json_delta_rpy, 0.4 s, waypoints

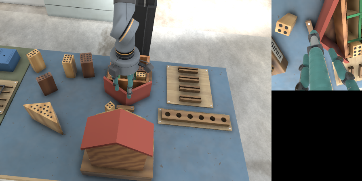R 659 7 944, 2 4 -100, -89 -46 -3, 57. Base. Camera 1177 45 1666, -58 0 -81, -8 100 6

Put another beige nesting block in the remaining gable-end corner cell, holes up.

{"arm": {"position": {"x": 75.0, "y": -46.3, "z": -4.7}, "rotation": {"roll": -0.1, "pitch": -3.7, "yaw": 23.0}, "grip": 0.42}}
